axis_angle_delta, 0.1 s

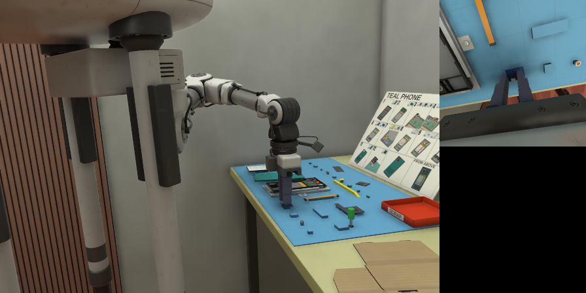R 487 -166 25, 0 0 -100, -60 -80 0, 18. Base. Camera -228 -652 346, 69 69 -20, 70 -72 -6

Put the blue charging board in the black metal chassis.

position: 0.0 0.1 -0.4; rotation: -0.56 0.54 -0.63 0.1
base: 0.0 0.0 0.0
